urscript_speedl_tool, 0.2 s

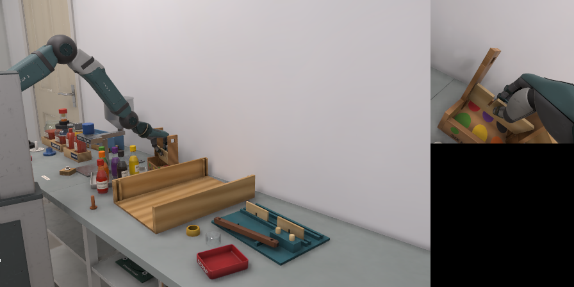R -232 458 1546, 13 96 24, 84 -24 49, 1, tips 15 37 124, 24 53 125, 6 53 125. Base. Camera 555, 0 26 97, 100 0 0

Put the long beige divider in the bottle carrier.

speedl(in_tool([0.000, -0.006, 0.004, 0.00, 0.00, 0.00]), a=5)
rq_move(255)
set_thumb([0.000, 0.000, 0.000])
set_index([0.000, 0.000, 0.000])
set_middle([0.000, 0.000, 0.000])
set_base([0.000, 0.000, 0.00])
